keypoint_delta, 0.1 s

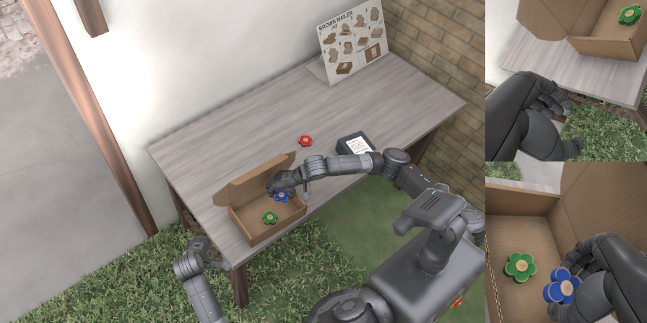R 104 1269 747, -1 100 0, -98 0 22, 47, tips 15 15 124, 21 77 125, 4 77 125, -13 75 122, -27 90 109. L -161 1242 497, 0 100 0, -7 0 -100, 40, tips 15 -19 124, 21 -74 125, 4 -74 126, -12 -75 121, -28 -77 109. Base. Camera 2153, -3 81 58, 100 3 0

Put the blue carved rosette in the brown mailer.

R500509501486500503514501497t500511499i500494500m500497499r500498500l500500500 L500500500500500496501500504t500501500i500500500m500500500r500501500l500499500 B500500500
